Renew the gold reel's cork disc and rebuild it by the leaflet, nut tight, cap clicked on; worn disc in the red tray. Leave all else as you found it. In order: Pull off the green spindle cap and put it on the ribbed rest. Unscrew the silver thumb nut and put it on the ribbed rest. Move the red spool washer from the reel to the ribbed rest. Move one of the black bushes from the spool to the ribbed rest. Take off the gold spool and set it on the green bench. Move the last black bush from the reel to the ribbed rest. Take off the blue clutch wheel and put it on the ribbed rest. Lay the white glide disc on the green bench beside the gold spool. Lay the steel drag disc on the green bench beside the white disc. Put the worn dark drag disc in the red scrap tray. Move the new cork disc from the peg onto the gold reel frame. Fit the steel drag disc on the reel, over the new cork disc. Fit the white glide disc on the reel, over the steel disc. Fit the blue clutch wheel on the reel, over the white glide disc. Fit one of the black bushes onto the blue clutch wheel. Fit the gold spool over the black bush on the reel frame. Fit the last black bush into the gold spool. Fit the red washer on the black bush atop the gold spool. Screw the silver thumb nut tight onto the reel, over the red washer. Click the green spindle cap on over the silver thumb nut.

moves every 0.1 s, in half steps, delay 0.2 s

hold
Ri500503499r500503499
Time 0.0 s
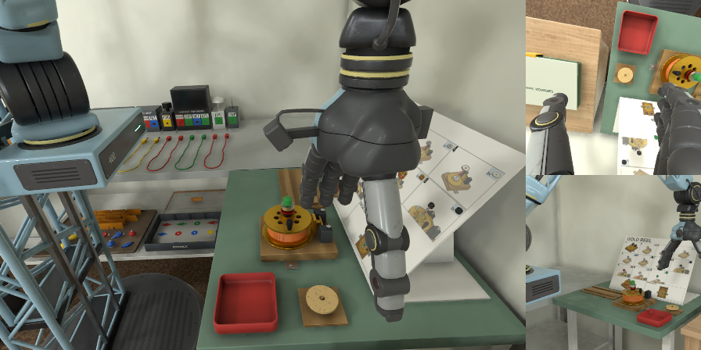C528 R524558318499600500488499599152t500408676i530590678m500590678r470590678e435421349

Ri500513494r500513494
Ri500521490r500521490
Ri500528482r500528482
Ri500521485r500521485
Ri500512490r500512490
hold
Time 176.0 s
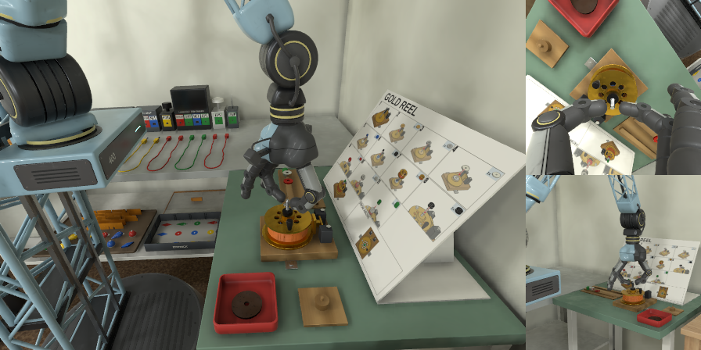C528 R508580371500600500431500572019t500478658i530605671m500520660r470607670e439417365

R508510585498470501500i500512491r500509493
R509518600500466500500i500508493r500506495
R508522607500464500500i500504497r500503497
R509522607500464500500r500503497
R509524607500464500500i500501499
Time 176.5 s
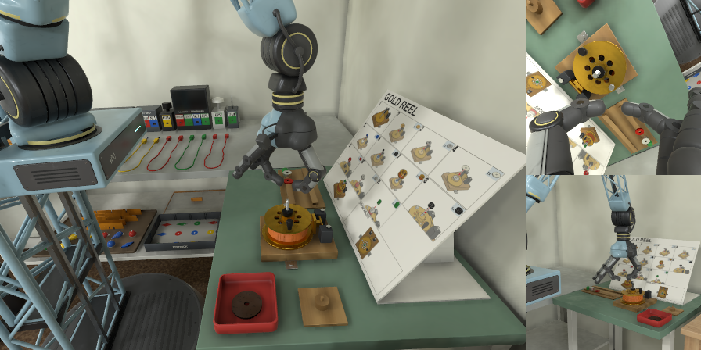C528 R510580390500600500416500554024t500475658i530623658m500523660r470622659e445418371

R509524607502464499500
R507524606502464499500
R510526602500466500500
R508532585500470500500
R506534564502474499500
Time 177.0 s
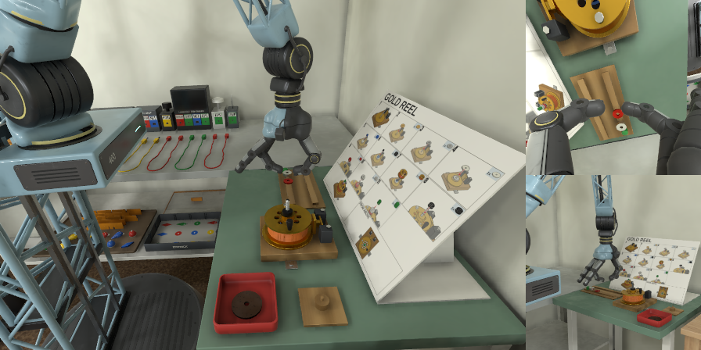C528 R512586414500600500404500528025t500475658i530624657m500523660r470625657e454422379

R501530535502482499500
R502520517502490499500
R500514504500496500500e510506511
R500508500500498500500
hold
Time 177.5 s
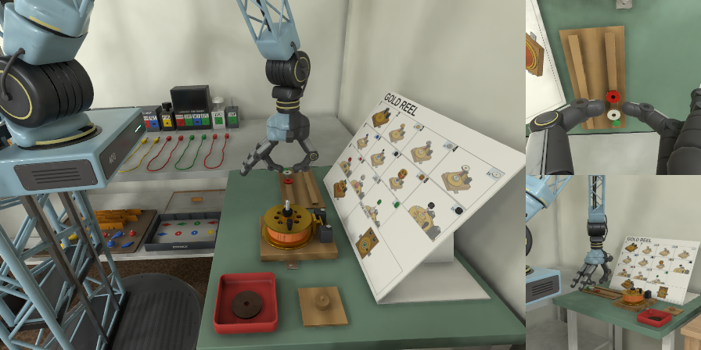C528 R513594428500600500400500508025t500475658i530624657m500523660r470625657e464429385

hold
hold
R500516500
R501532502
R501536502
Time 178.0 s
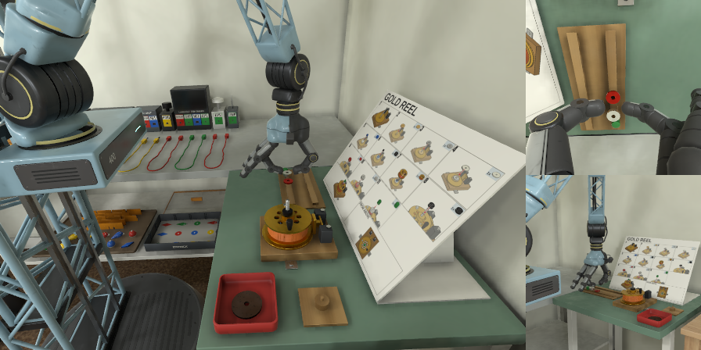C528 R513595428500600500400500507025t500475658i530624657m500523660r470625657e465429386

R500526500t500502500m500498500
R500514500t500505500m500495500
R500508500500504500500
Rt500504500m500495500
Rt500499500m500499500
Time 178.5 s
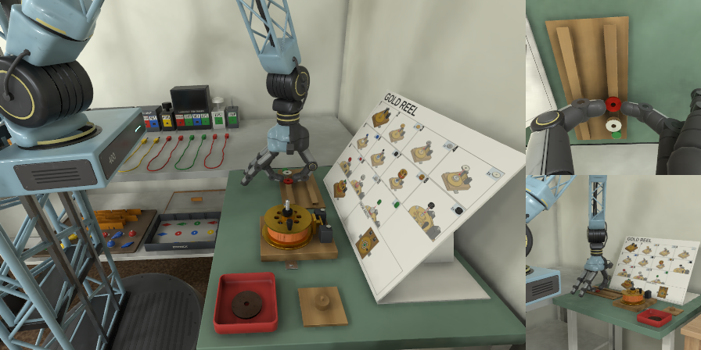C528 R513601428500600500400500508019t500478658i530624657m500520660r470625657e469433388

Rt500501499i500499501m500497499r500498502
Rt500503497i500495505m500494497r500493506
Rt500502498i500493506m500496498
Rt500504498i500492506m500494498r500492506
R500492500i500492506m500493497r500492506
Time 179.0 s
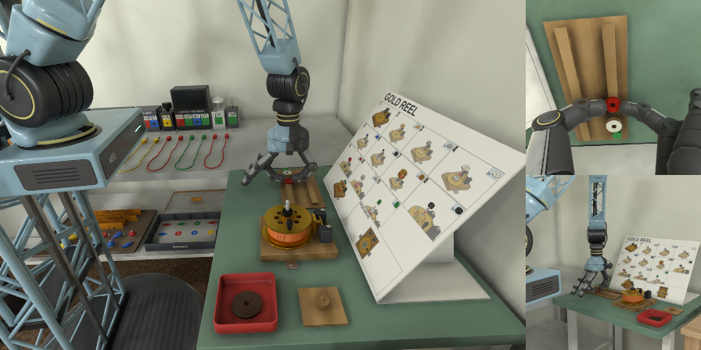C528 R513601428500600500400500509018t500477658i530621660m500519660r470620661e469433388

R500484500i500492506r500492506
R500480500i500492505r500492505
R499480498i500492505r500492505
R498474496500504500500i500492505r500492505
R497464490500510500500i500492505r500492505
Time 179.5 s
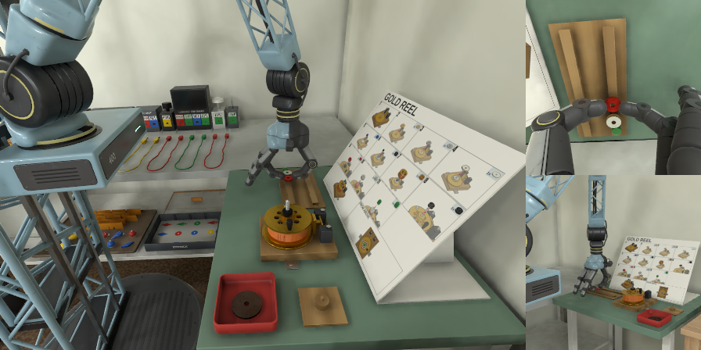C528 R513598428500600500400500509018t500477658i530608669m500519660r470608669e467431387

R497454470500518500500i500492505r500492505
R496450446500528500500i500493504r500493504
R495454420500534500500
R492462406500536500500
R491468395500536500500
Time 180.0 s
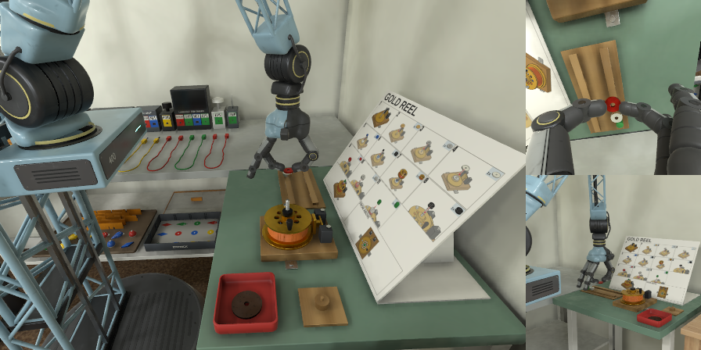C528 R512587418500600500404500527018t500477658i530598675m500519660r470598675e456423382

R491470393500538500500
R491472393500538500500
R491472395500538500500
R491472393501538502500
R491474395500536500500
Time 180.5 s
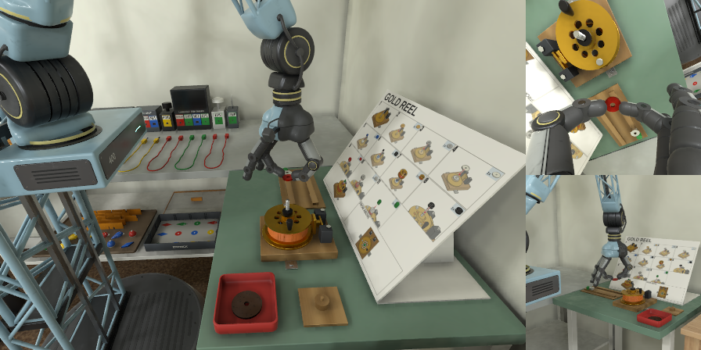C528 R510579392501600500418500557018t500477658i530598675m500519660r470598676e444417372

R492482410498532501500
R493490430498528501500
R496498455498520501500
R499504474500512500500
R500506491
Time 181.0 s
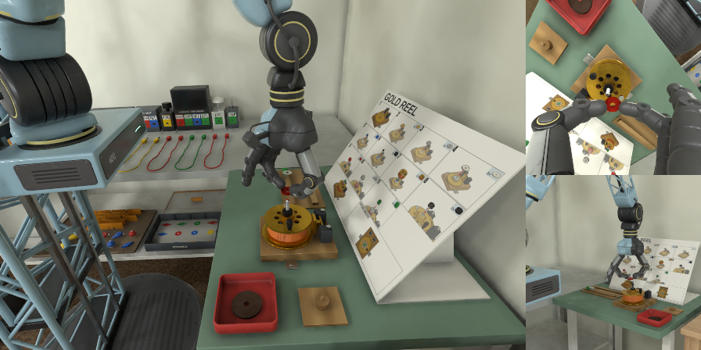C528 R508576372500600500436500577018t500477658i530598675m500519660r470598676e437415367

R501506497498502501500
hold
hold
hold
hold
